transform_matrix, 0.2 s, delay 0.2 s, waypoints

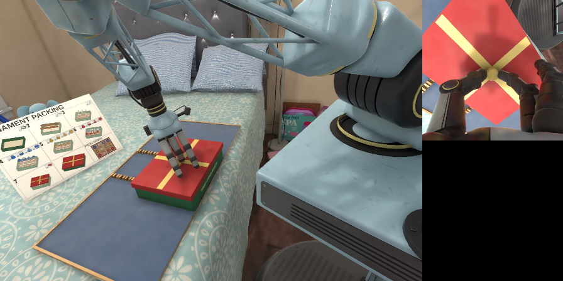R 581 130 114, -14 -12 -98, -93 36 9, 20, tips 0 -23 175, 30 95 176, 0 20 177, -30 99 175. Base. Camera 9 462 570, 64 -55 -54, -70 -70 -12
matrix: -0.341 -0.929 -0.141 0.581 -0.925 0.358 -0.123 0.130 0.165 0.088 -0.982 0.114; gripper: 0.020; thumb: 0.000 -0.023 0.175; index: 0.030 0.095 0.176; middle: 0.000 0.020 0.177; ring: -0.030 0.099 0.175
base: 0.000 0.000 0.000

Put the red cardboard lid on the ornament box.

matrix: -0.344 -0.931 -0.127 0.581 -0.925 0.359 -0.126 0.130 0.162 0.074 -0.984 0.110; gripper: 0.005; thumb: 0.000 -0.005 0.168; middle: 0.000 -0.008 0.165
base: 0.000 0.000 0.001
